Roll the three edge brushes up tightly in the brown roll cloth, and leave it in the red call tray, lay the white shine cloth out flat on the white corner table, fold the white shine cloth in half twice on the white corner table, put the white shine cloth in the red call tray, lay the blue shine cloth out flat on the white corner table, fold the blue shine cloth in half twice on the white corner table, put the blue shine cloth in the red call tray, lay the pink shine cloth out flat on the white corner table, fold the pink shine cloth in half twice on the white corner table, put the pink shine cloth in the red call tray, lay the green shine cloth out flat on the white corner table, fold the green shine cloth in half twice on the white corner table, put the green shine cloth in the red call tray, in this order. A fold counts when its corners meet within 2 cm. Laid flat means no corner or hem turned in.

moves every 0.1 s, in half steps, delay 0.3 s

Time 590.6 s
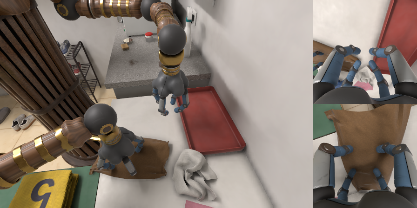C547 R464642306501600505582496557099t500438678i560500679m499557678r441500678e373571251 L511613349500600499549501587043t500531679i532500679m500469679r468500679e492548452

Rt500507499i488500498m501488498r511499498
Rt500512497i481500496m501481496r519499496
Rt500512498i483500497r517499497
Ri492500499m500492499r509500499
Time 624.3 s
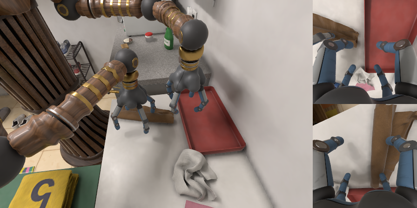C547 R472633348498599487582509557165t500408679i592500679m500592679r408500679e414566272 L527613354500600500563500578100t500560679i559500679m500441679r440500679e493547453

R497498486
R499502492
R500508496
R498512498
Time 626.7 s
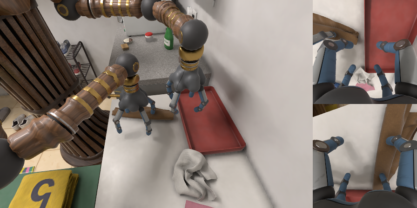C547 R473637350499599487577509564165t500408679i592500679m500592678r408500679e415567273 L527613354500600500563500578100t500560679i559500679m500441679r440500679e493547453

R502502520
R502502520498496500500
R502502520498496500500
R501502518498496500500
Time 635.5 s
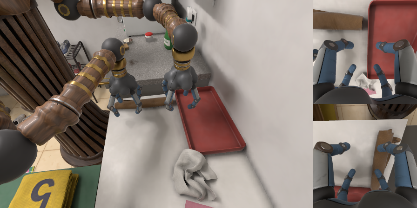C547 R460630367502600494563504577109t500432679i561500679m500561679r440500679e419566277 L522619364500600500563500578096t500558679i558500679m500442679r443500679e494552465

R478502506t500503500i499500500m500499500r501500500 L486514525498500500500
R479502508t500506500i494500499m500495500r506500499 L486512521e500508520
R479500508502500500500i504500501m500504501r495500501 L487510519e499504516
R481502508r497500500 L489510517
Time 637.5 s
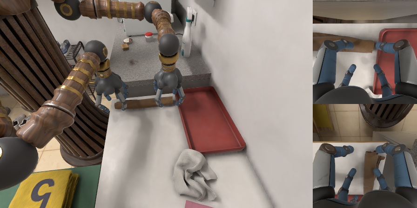C547 R442633375501600499564500577095t500442679i557500679m500557679r442500679e416573276 L511632381500600499563501578096t500558679i558500679m500442679r443500679e492561484

hold
hold
hold
hold
hold
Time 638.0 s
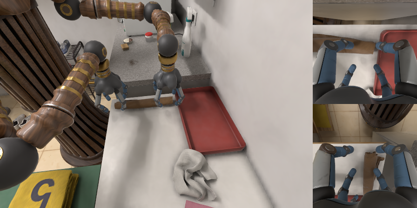C547 R442633376501600499563500577095t500442679i557500679m500557679r442500679e416573276 L510633381500600499563501578096t500558679i558500679m500442679r443500679e492561485

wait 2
R494500500 L496500502
R492504503 L496502504
R491506507 L494504506e500498502
R489506509500500502500 L493506509502502500500
R487506511 L493508509
R485506511502502500500 L493508509
R485508511e500504502 L491510511
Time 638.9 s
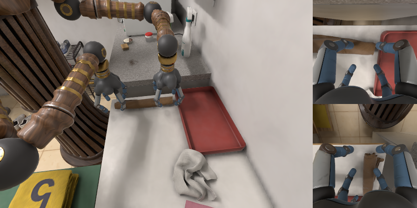C547 R440634376501600499563500577095t500442679i557500679m500557679r442500679e416575277 L510634382500600499563500577096t500558679i558500679m500442679r443500679e492560485

R487508509 L491510511500502500500
R489508509 L493510509
R489510509500500502500 L494508506
R493510507 L494510506
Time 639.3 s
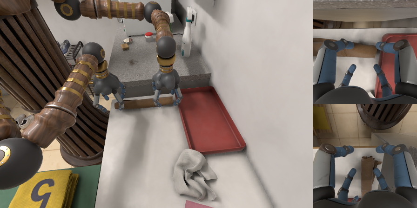C547 R438636379500600500564500577095t500442679i557500679m500557679r442500679e417576278 L508636384500600500564500577096t500558679i558500679m500442679r443500679e491562487

R494508502 L496510504
R496508502 L498510502
R496510500 L498508500
R498512500 L498510500
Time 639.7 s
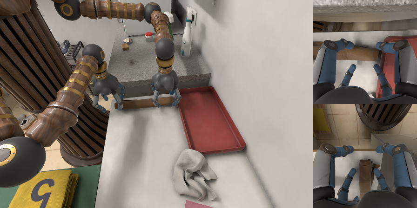C547 R436638380499600500564501577095t500442679i557500679m500557679r442500679e417577279 L508638386500600500565500576096t500558679i558500679m500442679r443500679e491564489

R498512500 L498510500
R498510500 L498510500
R498508500 L498510500
R498508500 L498508500
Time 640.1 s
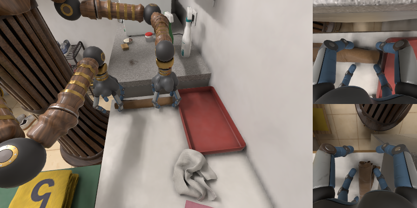C547 R436641380499600500564500577095t500442679i557500679m500557679r442500679e416579279 L508641386500600500565500576096t500558679i558500679m500442679r443500679e491565488

R498506500 L498504502
L498502502r499501500
Rm500501500
hold
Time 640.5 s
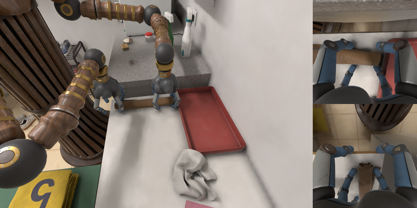C547 R436643380500600500564500577095t500442679i557500679m500557679r442500679e416580279 L507643386500600500565500576096t500558679i558500679m500442679r443500679e491566489

hold
R502502500i498500500m500499500r501500500 L502500500t500499500i499500500m500501500r501500500
R504502500t500505499i492500498m500493499r507500499 Lt500495499i493500499m500507499r507500499
R504502502t500511498i483500496m499484497r516500497 L502502500t500488497i483500496m500517496r516500496
R504502502t500513497i481500495m499482496r519500495 L502500502t500487496i481500495m500519495r518501495
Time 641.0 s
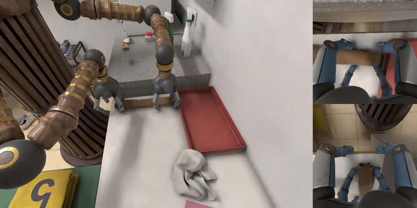C547 R436643380500600500564500577095t500442679i557500679m500557678r443500679e416580279 L507643386500600500565500576096t500558679i558500679m500442679r443500679e490566488

R504500500t500517496i477500493m500477493r523500493 L502498502t500483496i476500493m500523493r523500493
R502498500t500514496i482500494m500482494r518500494 L502498500t500487497i482500495m500517495r518500495
R500498502t500496503i510500505m500509505r491500505 L502498500t500486496i482500494m500517494r518500494
R502498502t500494504i508500506m500508506r492500506 Lt500491498i490500498m500510498r510500498
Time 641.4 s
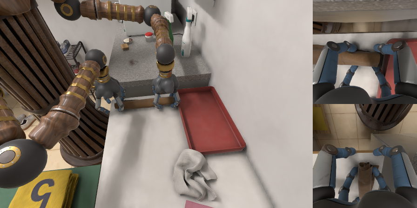C547 R437643380499600500564500577068t500454676i540500675m500541675r459500675e416580279 L508643386500600500565500576067t500545676i541500675m500459675r459500675e490566489

Rt500493504i514500506m500513506r487500506 L502498502t500497501i498500502m500502502r501500502
R502500500i503500502m500502502r498500502 Lt500502504i505500505m500496505r495500505
R502500500i500500501m500501501 L502498500i506500505m500494505r493500505
R504500502t500505499i491500498m500493499r508500498 Lt500502503i506500504m500495504r494500504
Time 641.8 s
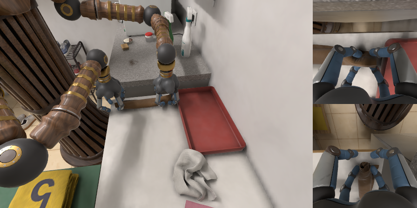C547 R438643380499600500564500577064t500456678i540500677m500540677r460500678e417580280 L509643386500600500564500576033t500529672i523500670m500476670r478500670e490566488

R504502502t500513496i480500493m500483494r519500493 Lm500496503
R502500500t500515494i479500491m500481492r521500491 Lt500500501i502500501m500498501r499500501
R502500500t500515494i479500491m500480491r521500491 L494498500m500499501r500500501
R502498500t500493504i510500506m500509506r490500506 Lt500498500i499500500m500501500r501500500
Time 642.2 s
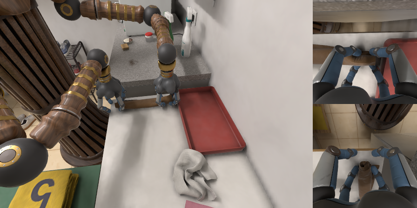C547 R439643381500600500564500577060t500458678i538500678m500537677r462500677e417580280 L510643386500600500564500576043t500533677i529500676m500470676r470500675e491566488

R502498502t500493506i513500508m500512508r487500508 L494498500t500494498i492500497m500508497r508500497
R502498502t500494506i511500508m500510508r489500508 L494500500t500489495i485500493m500515493r515500493
R504500502t500502502 L494500500t500485493i479500489m500521489r521500489
Rt500505500i497500501m499498501r503500501 L494498500t500488494i483500491m500517491r517500491
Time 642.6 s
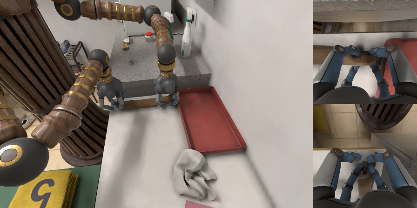C547 R440643381499600500564500577039t500467676i525500674m500525674r475500674e417580280 L509643386500600500564500576042t500531677i530500676m500470677r470500676e490566488

R502502500t500506500r503500500 L494498500t500492497i489500495r511500495e502494496
R504502500t500506500i495500500m499497501r505500500 L494498500i492499497m501509497r507500498
Rt500505500 L494498498t500495498r508500497
R502502500t500504498i494500497m500495498r506500497 L494498498t500494498i491498496m501510496r509500497
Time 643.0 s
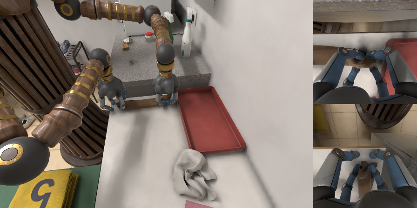C547 R441643381499600500564501577042t500467679i530500679m501529678r470500679e418579280 L508643386500600500564500576013t500518671i514501669m499485669r487500668e491566488

R502502500t500512494i483500491m500484492r517500491 L494498500i490498495m501511495r509500496
R502502500t500518490i474500485m500475486r526500485 L494498500t500492497i489498494m500511494r510499495
R502500502t500517492i476500487m500477487r524500487 L494498500t500491496i488498494m500512493r511500494
R502498502t500494506i510500508m499512507r487501507 L494498500i487498493m500513493
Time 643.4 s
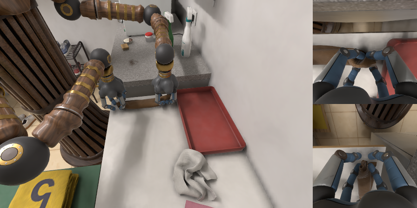C547 R442643381499600500564500577030t500474678i524500677m500524677r475500677e418579280 L507643386500600500564500576012t500518673i514502671m500486671r488500670e491566488

Rt500490506i512500508m498509506r491502506 Lr512500494
Rt500499501i499500500m498496499r504502499 Lt500490495i487498492m500514492
Rt500513492i481500488m499479488r521501488 Li486498492r513500493
Rt500498502i504500503m499504503r496501503 Lm500515492
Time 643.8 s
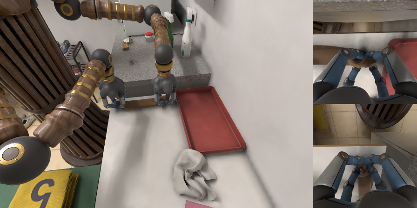C547 R443643381499600500564500577014t500483676i514500674m501516675r483499675e418579281 L506643386500600500564500576012t500517674i513502672m500486672r488500671e491566489

Rt500494504i509500505m499507504r494501504 Lt500489494r513500492
Rt500501500i499500500m498497498r504502498 Li485498491m500516491r514500492
Rt500512493i484500490m499483490r518501490
Rt500512494i484500491r517500491
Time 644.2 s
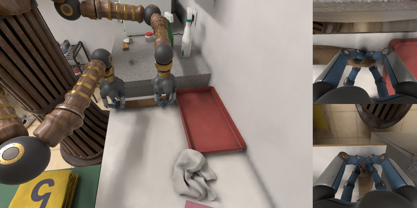C547 R443643381499600500564500577013t500482676i513500675m501515676r484499676e418579281 L506643386500600500564500576012t500517674i513502672m500486673r488500672e491566489

R498498500i488501493r514501492 L498498500m500517490
R498496498t500509495i484501490m498481488r519502488 L498494498t500488493i484498490r515500491
R498492496t500509494r520502487 L498492496
R498490494 L498490494
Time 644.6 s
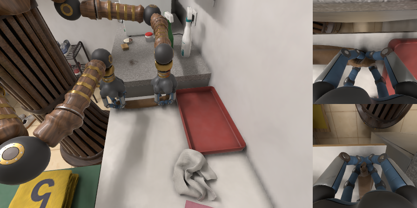C547 R443643381499600500564500577005t500488674i510498672m502512674r487498675e418579281 L506643386500600500564500576012t500517675i513502673m500486673r488500672e491566489

R500490494t500510494 L500490494
R500490494m498481488 L500488494
R500488494 L499488492
R499486492 L497486492
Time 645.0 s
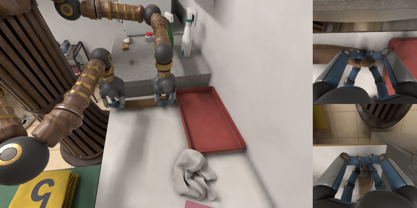C547 R443642380499600500564500577004t500488674i510499673m502512674r487498674e417578280 L506642385500600500564500576012t500517675i513502673m500486673r488500672e491565488

R497486492i483501489 L497486492
R497488492 L499486492
R499488492 L499486492
R499486492 L499486492
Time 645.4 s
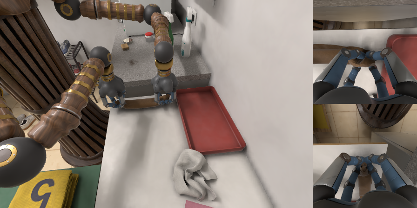C547 R443639378499600500564500577004t500488674i510499673m502512674r487498674e417577278 L507639383500600500564500576012t500517675i513502673m500486673r488500672e491564486

R499488492 L499488492
R500488494 L498488494
R500488494 L498490494
R500490496 L498490494
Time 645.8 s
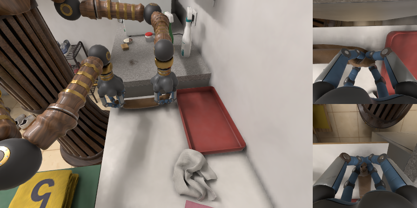C547 R443637376499600500564500577004t500488674i510499673m502512674r487498675e416576277 L507637381500600500565500576012t500517675i513502673m500486673r488500672e492563484

R498494496 L500492496
R498494498 L500492498
L498494498
R498498500
